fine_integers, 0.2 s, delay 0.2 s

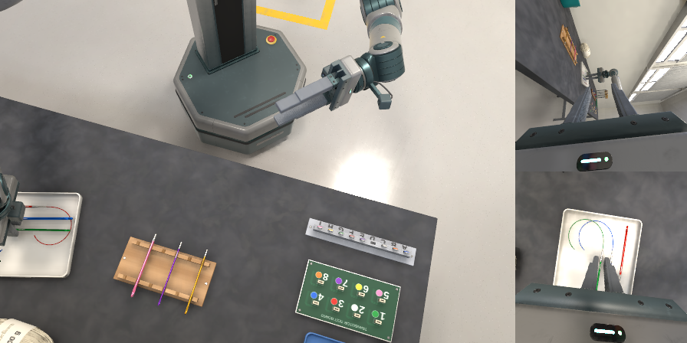R 510 -804 886, -12 -28 -95, -88 48 -3, 14. L 610 -185 1031, 0 -100 0, 4 0 100, 50. Camera 947 -422 1775, -31 17 -94, 48 88 0
51041,-80402,88563,14591,-24758,2683,1366,61041,-18481,103149,15714,317,-291,4972

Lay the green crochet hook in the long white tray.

49463,-78266,94057,14594,-24753,2684,3867,61029,-18485,103157,15712,316,-292,4972
